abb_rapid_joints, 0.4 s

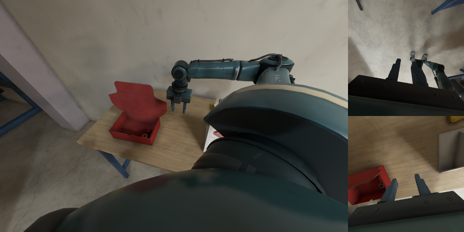R joints 69 82 -77 114 84 -84 94, 375 -393 191, 1 0 -100, -88 -47 -1, 46. L joints 94 83 -109 128 81 -78 46, 324 337 173, 0 -1 -100, 0 -100 1, 29. Torso joints 473. Base. Head -46 46. Camera 85 -58 602, 48 -50 -72, -72 -69 0
T_ROB_R: MoveAbsJ [69.2,82.1,-76.8,113.9,84.1,-84.0,93.7], vmax, fine, tool0;
T_ROB_R: g_MoveTo 46.4;
T_ROB_L: MoveAbsJ [93.9,83.1,-108.7,128.1,81.4,-77.8,45.7], vmax, fine, tool0;
T_ROB_L: g_MoveTo 28.6;
Set_torso [473.2];
Set_base [0.0,0.0,0.0];
Set_head [-46.1,46.0];

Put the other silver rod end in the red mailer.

T_ROB_R: MoveAbsJ [66.9,98.6,-75.7,108.1,90.6,-80.7,54.5], vmax, fine, tool0;
T_ROB_R: g_MoveTo 49.4;
T_ROB_L: MoveAbsJ [93.9,83.1,-108.7,128.1,81.4,-77.9,45.7], vmax, fine, tool0;
Set_base [0.1,0.1,0.0];
Set_head [-46.0,46.0];
